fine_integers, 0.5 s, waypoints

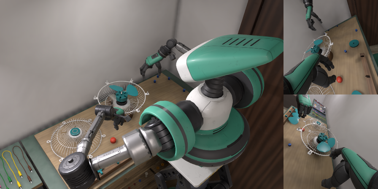R 529 -207 233, 0 1 -100, 50 87 1, 78, tips 15 0 124, 23 93 125, 6 93 125, -10 40 65, -22 39 59. L 370 144 172, -1 0 -100, -50 86 0, 20, tips 15 -29 124, 23 -64 125, 7 -65 125, -10 -40 66, -22 -39 60. Base. Camera -349 637 1159, 56 -49 -67, -64 -77 4
52879,-20702,23316,-8101,-30306,-202,7833,1480,-19,12422,2345,9301,12523,624,9327,12518,-966,4014,6549,-2170,3887,5939,36977,14442,17157,8194,-30263,-35,1999,1486,-2944,12427,2334,-6418,12546,657,-6469,12502,-993,-3999,6592,-2165,-3905,5965,0,0,0

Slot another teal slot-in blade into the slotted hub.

52883,-20711,23309,-8103,-30310,-190,7844,1463,-5,12424,2341,9306,12520,619,9371,12517,-966,4024,6496,-2155,3888,5943,26439,22834,8765,7763,-30415,-5,1966,1553,-2975,12425,2336,-6412,12547,603,-6510,12546,-997,-4005,6576,-2101,-3903,5890,-1,-9,-1
